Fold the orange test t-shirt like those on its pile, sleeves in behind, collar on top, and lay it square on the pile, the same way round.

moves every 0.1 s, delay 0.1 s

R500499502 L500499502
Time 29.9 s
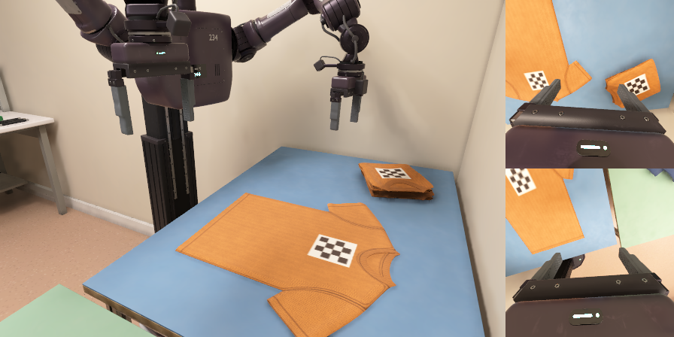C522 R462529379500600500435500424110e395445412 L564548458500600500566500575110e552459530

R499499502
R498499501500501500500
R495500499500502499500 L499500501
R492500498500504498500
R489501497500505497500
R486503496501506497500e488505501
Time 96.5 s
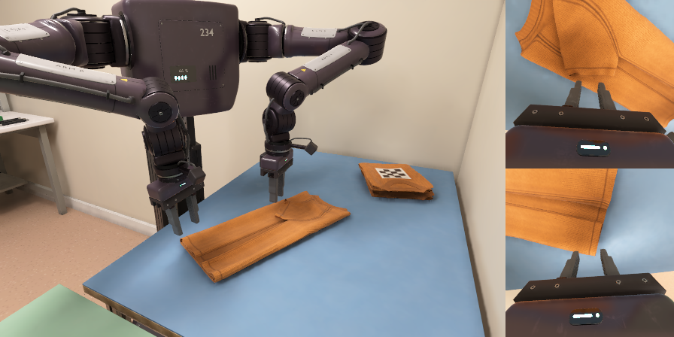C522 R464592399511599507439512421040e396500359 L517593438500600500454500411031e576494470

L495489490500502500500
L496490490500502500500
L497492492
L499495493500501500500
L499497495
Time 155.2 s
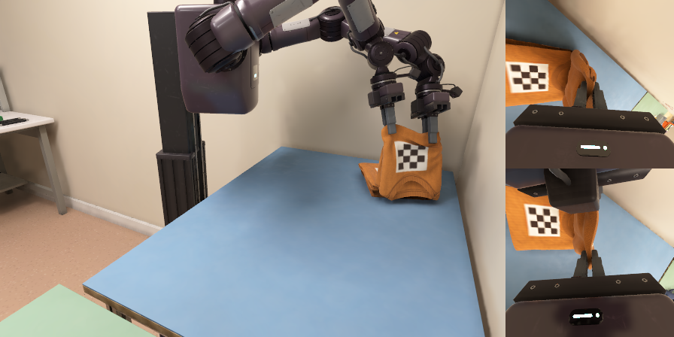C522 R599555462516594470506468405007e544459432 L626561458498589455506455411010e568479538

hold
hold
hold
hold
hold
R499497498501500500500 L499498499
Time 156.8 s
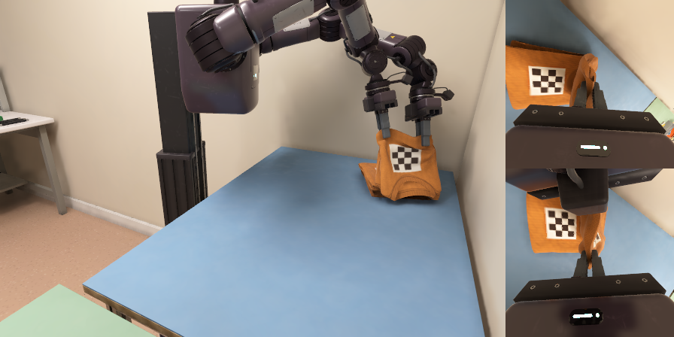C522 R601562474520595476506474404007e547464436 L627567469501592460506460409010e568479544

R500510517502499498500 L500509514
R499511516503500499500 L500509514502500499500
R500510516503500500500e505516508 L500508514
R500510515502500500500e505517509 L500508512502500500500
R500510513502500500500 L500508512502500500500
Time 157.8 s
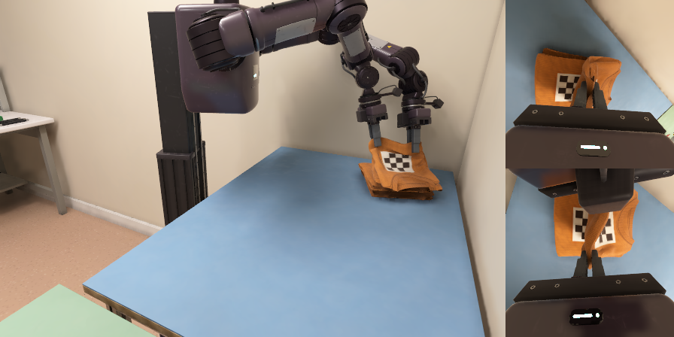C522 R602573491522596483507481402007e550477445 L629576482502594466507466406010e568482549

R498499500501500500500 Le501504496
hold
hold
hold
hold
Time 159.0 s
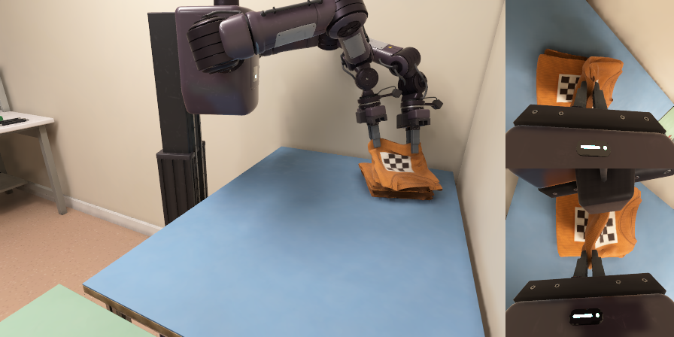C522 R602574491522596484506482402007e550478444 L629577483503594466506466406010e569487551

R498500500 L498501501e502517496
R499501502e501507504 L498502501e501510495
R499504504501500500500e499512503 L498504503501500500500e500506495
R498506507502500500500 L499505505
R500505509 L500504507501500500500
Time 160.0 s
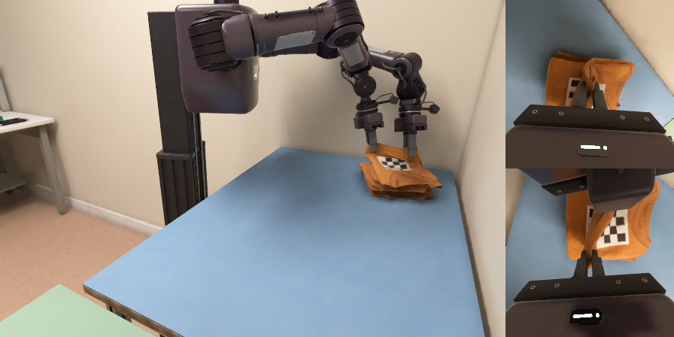C522 R603581498522597488506486401007e551484449 L629582488502595470506470405010e569494552

R499509506e501514500 L499507505502500500500
R499508505502500500500e501515503 L500507505502500500500
R499508505502500500500e501514501 L500507504502500500500
R499507505502500500500e501513500 L499506503502500500500
R499507504502500500500 L498505502
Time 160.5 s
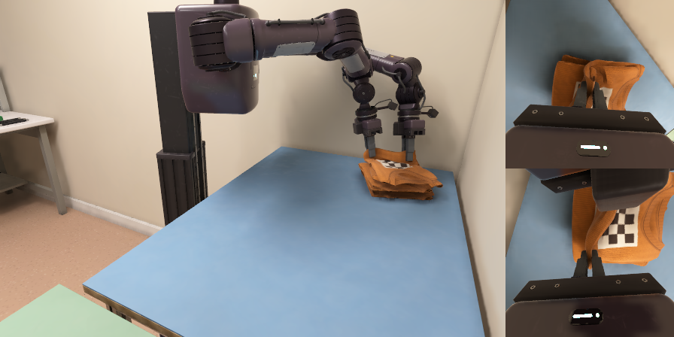C522 R603586501522597492506490401007e552490449 L630587491502596473506473404010e569496551

R498506503502500500500 L499504503501499500500
R498504502 L499504503502499500500
R498503501501500500500 L499504501
R499502501 L499503501
R499502501501499500500
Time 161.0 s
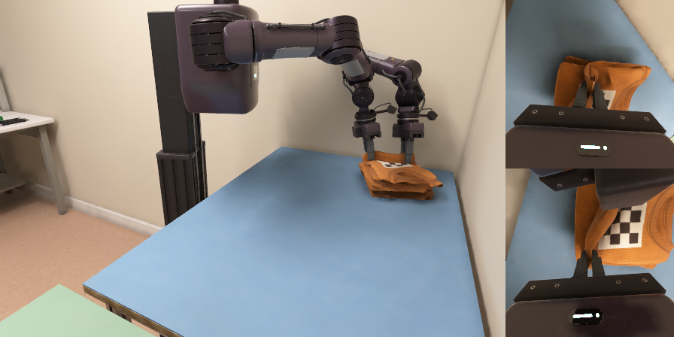C522 R603589503521597493506492401007e552494449 L630589493502597475506475403010e569497550

L499502500
R498500500501500500500
hold
hold
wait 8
R497499500 L497500500
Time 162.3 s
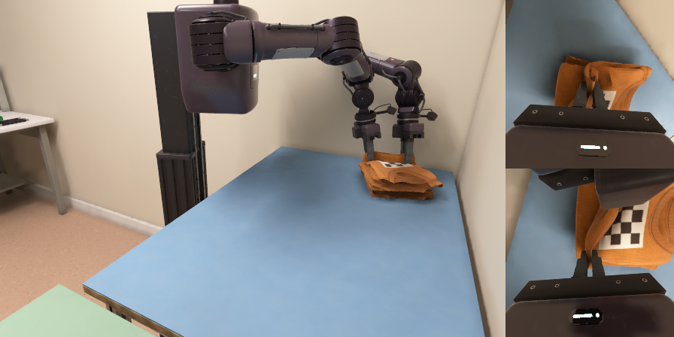C522 R603589503522597494506493400008e552494449 L630589493501597475506475403010e569497550

R496499500 L495500500
R495499500
R496499500500500500512 L496501500501500500512
R497499500 L496501500502500500500
R497499501 L497501501503500500500
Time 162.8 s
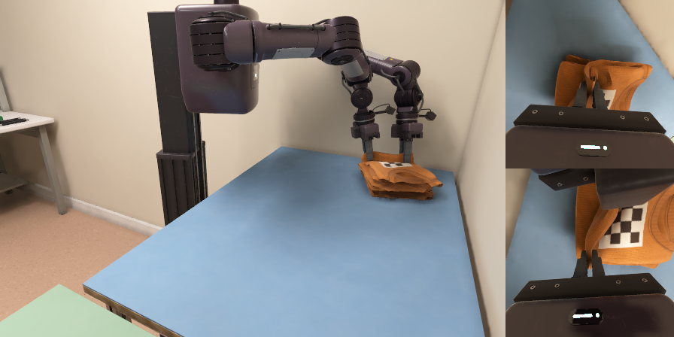C522 R602589503522597494506492400008e552494449 L629589493502597476506475403010e569497551

Le500507492
Le499513495
R499499499 L498500500500500500497e499517497
Le498518497
Le500517494
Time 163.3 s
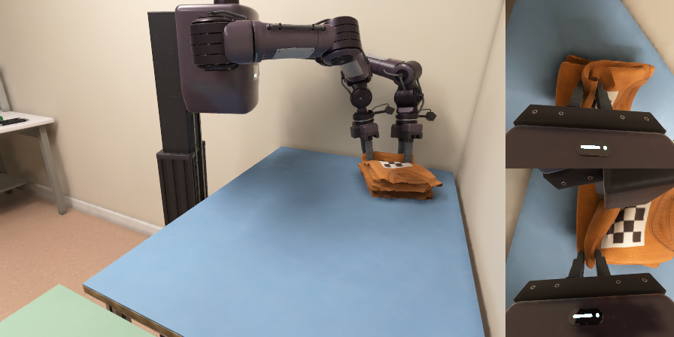C522 R602589504521598494506493400020e552494449 L629589493502597477506477403022e569501551

Le499516493
Le499515493
Le498515493
R499499500501500500508 L498499500501500500512e498513492
R499499501 L498500503502500500500
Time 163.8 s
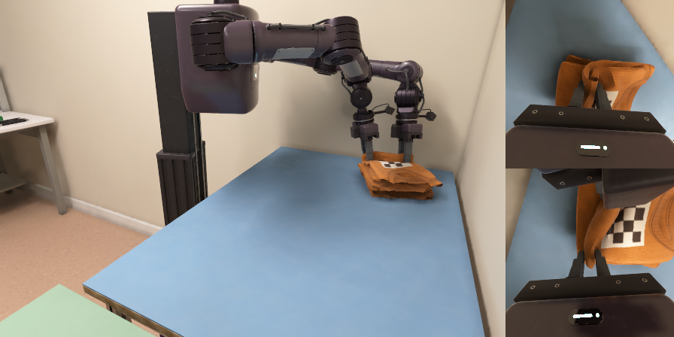C522 R602589504521598494506493400020e552494449 L629589493502597477506477403020e568509551

R499499502502500500500 L499500504504500500500
R499499503503500500500 L500500505505499500500
R499500502 L499500505505499500500
R499500503502500500500 L499500507506500499500
R499499505503500500500 L501499510507500499500
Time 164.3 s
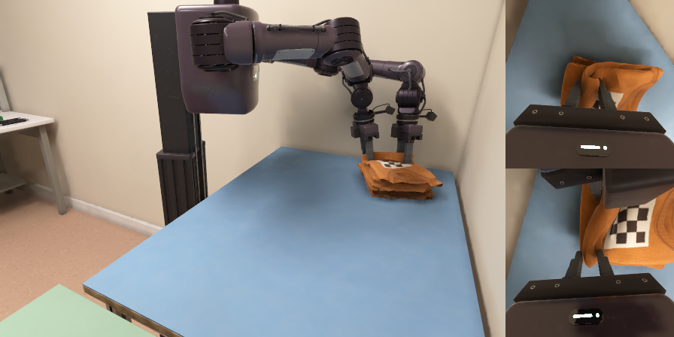C522 R602590506521598498506496400028e552494448 L629590496501599485507485401032e568510548

R499498505e500508499 L501499511507500499500e500497488
R499498505502500500500e499510501 L501499511507500500500e500494486
R499498504502500500500e500509500 L501499513507500499500
R499495503503500500500 L501498513507500498500
R498492502503500500500 L501498513507500499500
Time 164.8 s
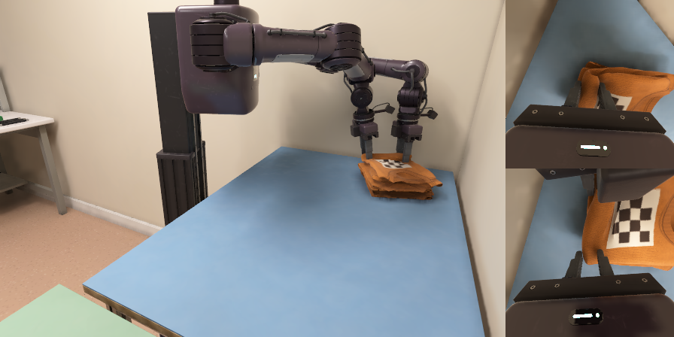C522 R603589509521598502506501400028e552497447 L631590503503600498506498400032e569507544

R498489501502500500503e501500497 L501498513507500500500
R498485500501500499500e500498495 L500496512506500499500
R497482498501500499504 L499494510505500498500
R496480496500500499500 L498489508503500499500
R495479494 L498482504501500500503e500487499
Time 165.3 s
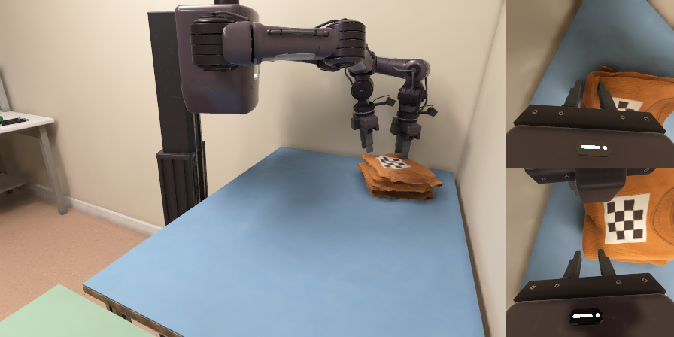C522 R602581509522597505506504400032e553496443 L632588509505599509506508401032e569505543

R493480492500500499500 L497477499498500499500e501483507
R493481490500500498506 L497473494496500498506e500482511
R492482489500500498500 L495472489495500497500e501482512
R491483488500500498504 L494473485494500497510
R491487488 L493477483493500499500e499484506
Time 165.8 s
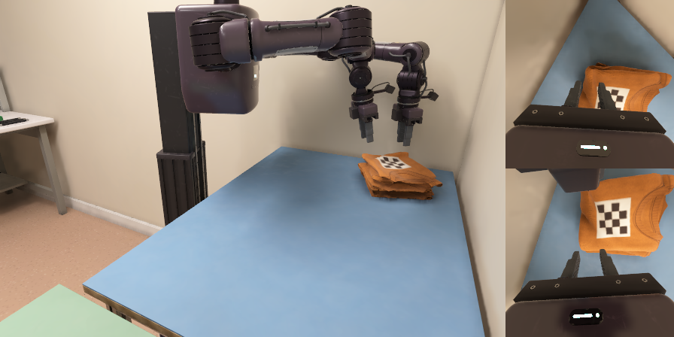C522 R599571505525597505507503400041e553490436 L632575507509600503506502400032e569496550

R493490488 L494480482493500500512e499482502
R494494491 L495486485495500500500e499488499
R496497494 L496492490e500495495
R497498496 L497496495499500500500e500498497
R499498498500501500503
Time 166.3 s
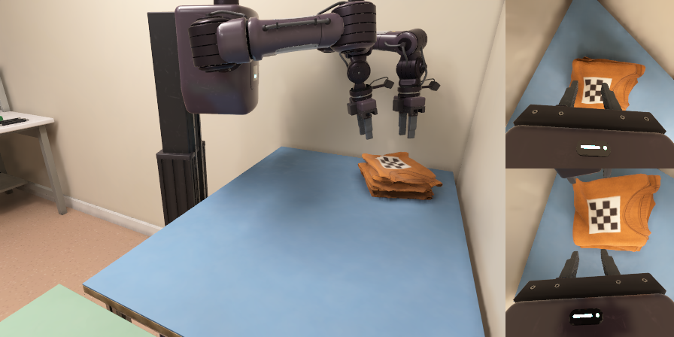C522 R596567500525597505507503400042e553488430 L630567499509599494507493400044e569489552

hold
L498499500
hold
hold
hold
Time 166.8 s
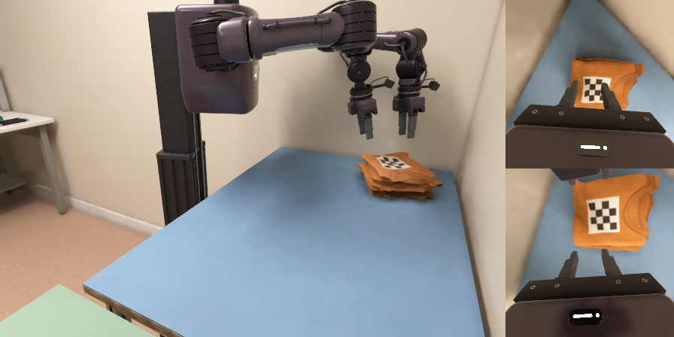C522 R596567500525597504506503400045e553487430 L629567499509599494506493400044e569489553

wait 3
R498500498 L498499499
L498499498
R498499498
hold
hold
R498499499501499499504 L498499499500500500504
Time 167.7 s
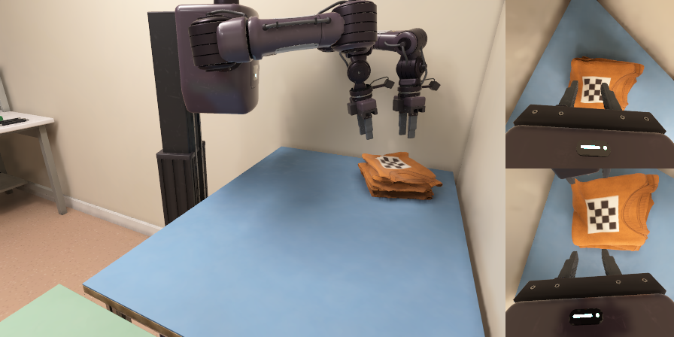C522 R596567500525597505506503400045e553487429 L629567499509599494506493400044e569489553

R498498498 L497498498
R496496495500500500514 L496495495500500500515e500495494
R493491491500500501500 L494491491e500490491
R490488487500499501515e497488486 L492487487500500500526e499487490
R487487482501498501500e494479481 L489485482e499483486
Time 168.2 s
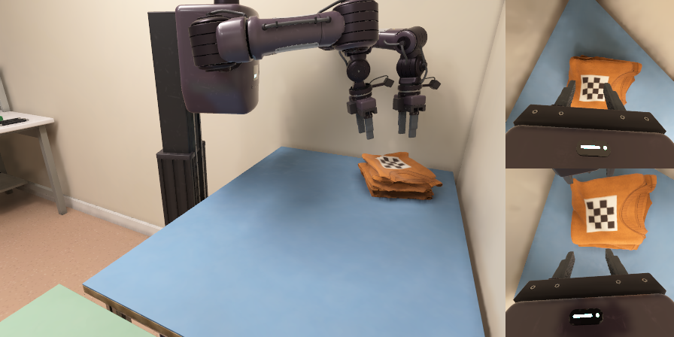C522 R595566498525597505507504400059e553486426 L629566497509599493507493400059e569486552

R484486478501498501512e492479476 L487484478500500501512e498481482
R481486476501497501500e490478474 L485485476e497481480
R480487474500497501510e489482473 L485486475500500501510e496482479
R479487472501498501500e488489469 L483487472e495482477
R477489470501498502509 L481488470500500500509e496487476
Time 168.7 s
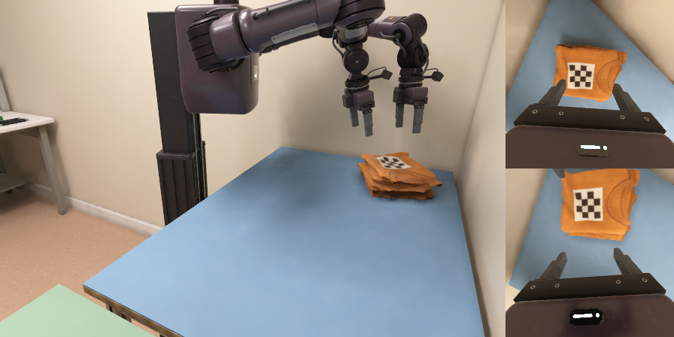C522 R586559486524597508511505401093e548475413 L622558485508599493507493400093e567476544

R474490467501497502500e482490465 L479488467500500501500e496492475
R473490465500497501506e477486465 L478489465500500501506e494491473
R474491466500498501500e476491466 L478491467e493492474
R476493471500498501500e479499469 L480492472
R482496479500498501500e484501478 L486494480500500501500
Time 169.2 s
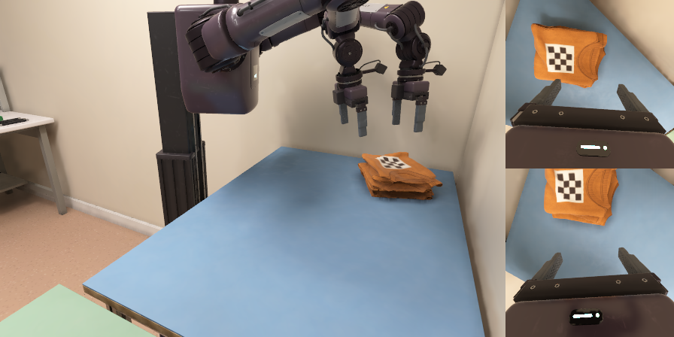C522 R573553468521597510516507401108e537469393 L612552467507600494507493400108e564469532

R489498488500499501500 L492497488
R495499496 L496499496
L498499501
hold
hold
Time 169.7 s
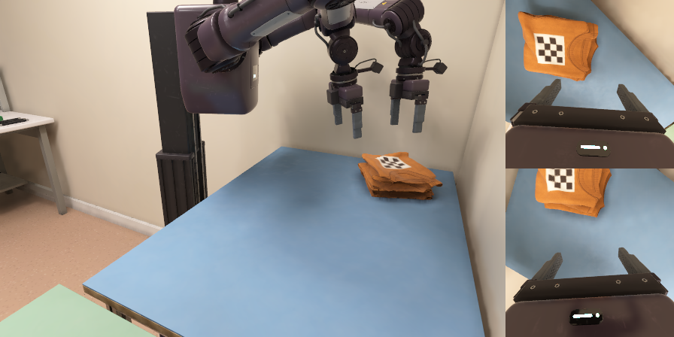C522 R568552461520597511517507402108e532470386 L608551461506600494507494400108e563468527

hold
hold
R500499501
R500499502 L500500503
hold
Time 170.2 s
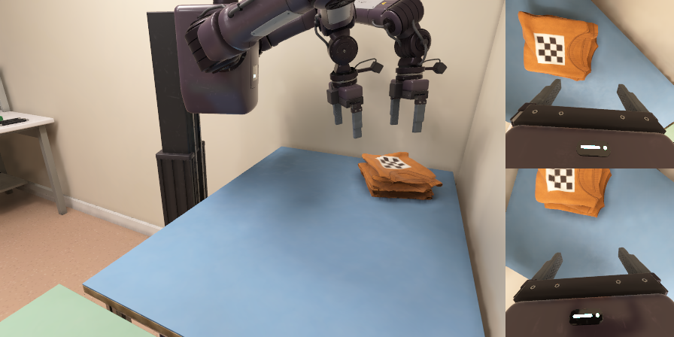C522 R568552461520597511517507402108e532469386 L607551461506600494507493400108e563468527

L499499502
hold
hold
hold
hold
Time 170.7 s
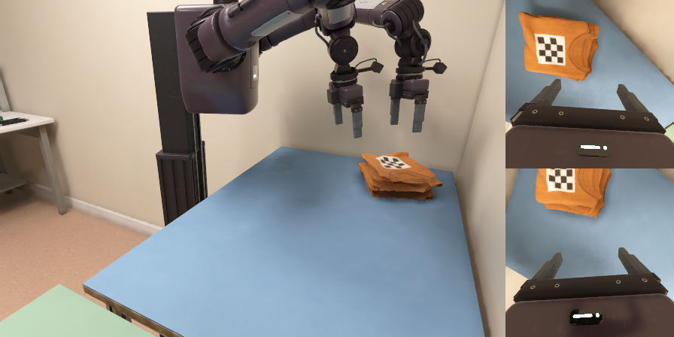C522 R568552461520597511517507402108e532469386 L608551461506600494507493400108e563468528

hold
hold
hold
hold
hold
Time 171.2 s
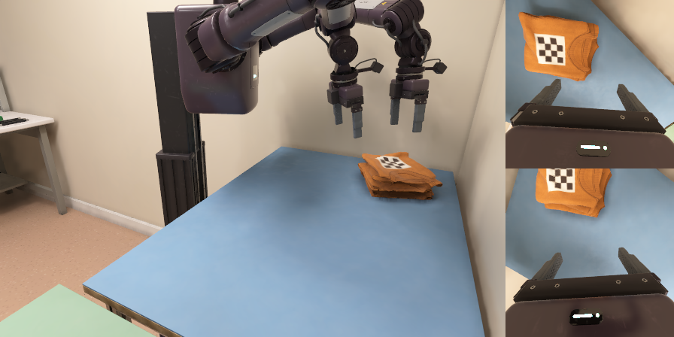C522 R568552462520597511517507402108e532469386 L608551461506600494507493400108e563468527

done
